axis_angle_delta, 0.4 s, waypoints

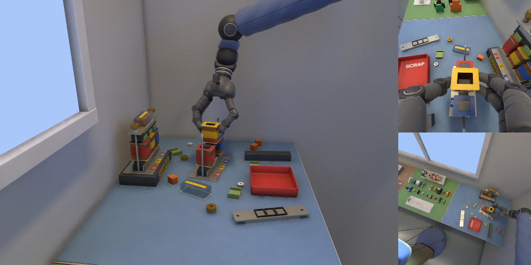R 733 -647 992, 10 60 -80, 99 -17 0, 47, tips 0 -35 175, 15 34 177, -15 35 178. Base. Camera 562 317 1322, 20 -92 -34, -98 -21 -1

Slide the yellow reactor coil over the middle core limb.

position: 0.0 0.0 -0.8; rotation: 0.17 -0.64 -0.75 0.1; gripper: 3.2; thumb: 0.0 3.1 -1.1; index: 0.0 -2.5 -0.7; middle: 0.0 -2.6 -0.7
base: 0.0 0.0 0.0
